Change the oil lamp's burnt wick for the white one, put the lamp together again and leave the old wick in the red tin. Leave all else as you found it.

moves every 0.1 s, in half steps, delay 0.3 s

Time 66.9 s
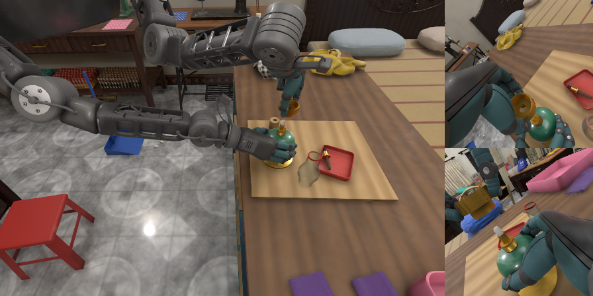C545 R537615376568545558565500424074t515501624i521590625m504589625r488584622e400573367 L537588375500600500454500411041t514482624i524426625m506427625r490457556e461564412

L499504503498500494500
L495506504496500489500e488526513
L493510505498500488500
L495510504498500490500e496524517
L498518501498500494500e503522520
L501528502499500496500e508522522
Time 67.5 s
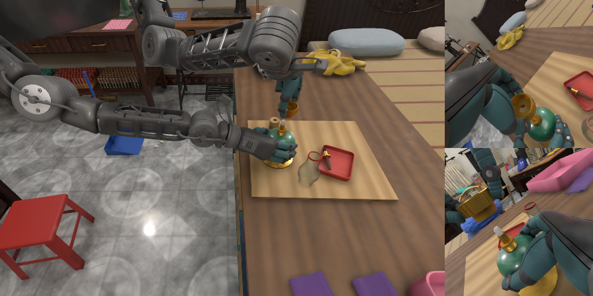C545 R537615376568545558565500424074t515501624i521590625m504589625r488584622e400573367 L536589375506600499454501411041t514482624i524426625m506427625r490457556e459567414

L501532502e510520522
Rt501516500i499491501m500496500 L500532500e512516521
L500528500e511512517
L502524499e507508512
L502520499m501506499e508506510
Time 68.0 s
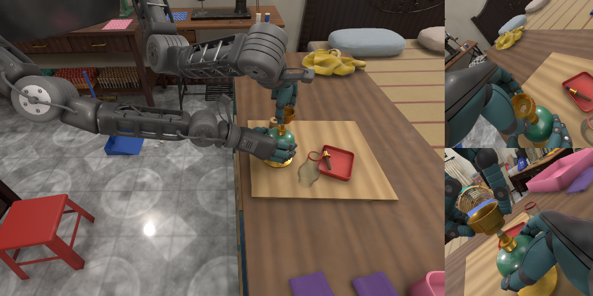C545 R537615376568545558565500424074t517501624i521589625m504589625r488584622e400574367 L536596376510599498454503411041t514482624i524426625m506427625r490457556e461573419

L501516497e508506510
L500512500e508504510
L500510500e507504508
L502508499e507502508
L502506499e509504507
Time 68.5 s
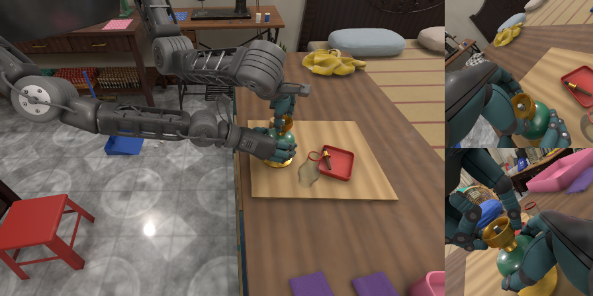C545 R537615376568545558565500424074t516501624i521589626m504589625r488584622e400574367 L536602375510599498454503411041t514482624i524426625m507426625r490457556e463575422

L502504499
hold
L500504500
Lt503485497i499509498m499507498
hold
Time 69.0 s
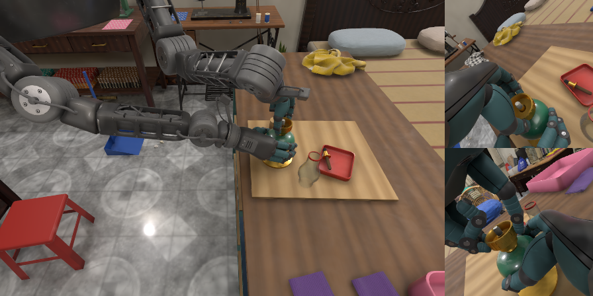C545 R537615376568545558565500424074t515501624i521589626m504589625r488584622e400574367 L536603375510599498454503411041t513482624i524426626m507426625r490457556e465575423

L502504499500506500500
L502504499500518500500e506516523
L503504501500554500500e523540568
L503506503500590500500e525558602
L501508504503608501500
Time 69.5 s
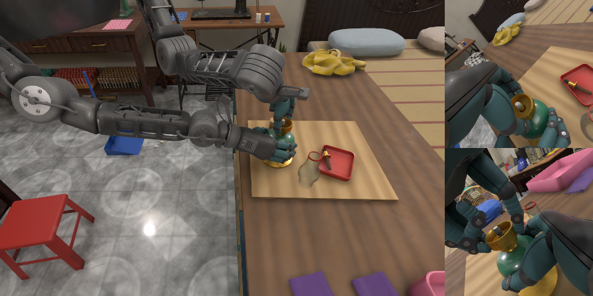C545 R537615376568545558565500424074t516501624i521589626m504589625r488584622e400574367 L536603375510599497451502413041t514482624i523426625m506427625r490457556e465577425

L501508502502614499500e527544620
L502508499500616500500e545524626
L502508499501616502500e546508617
L502508499501614502500e542496602
L499508498500614500500
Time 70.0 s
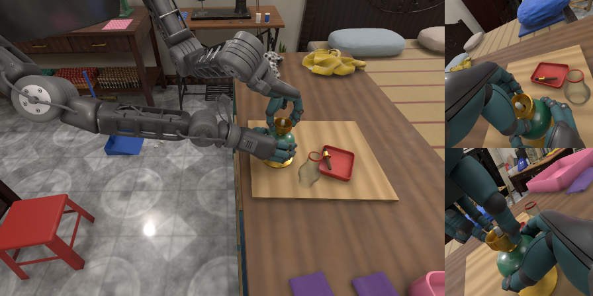C545 R537615376568545558565500424074t515501624i521590626m504589625r488584622e400573367 L536603376505599491402503479041t514483624i523427625m506427625r490457556e474588454

L499508498500614500500
L499508498499616503500
L500508500499616503500
L498508501501614502500
L498506501500614500500
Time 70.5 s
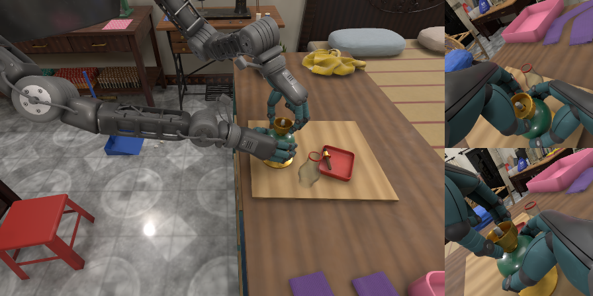C545 R537615376568545558565500424074t515501624i521589626m504589625r488584622e400574367 L537603375495600492433502574041t515482624i523426625m506427625r490457556e487582474

L498506501501614502500t500485498
L498506501501614502500
L498506501501614502500
L496506501500608500500
L497504503502600499500
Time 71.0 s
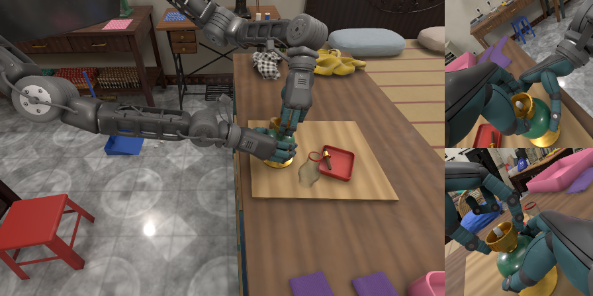C545 R537615376568545558565500424074t515501624i521589626m504589625r488584622e400574367 L537603375490599501531502595041t514482624i523425625m506426625r490457556e500567462

L497504503502578499500
L500504504502550499500
L500504504502532499500
L500504504502528499500
L501504502502526499500
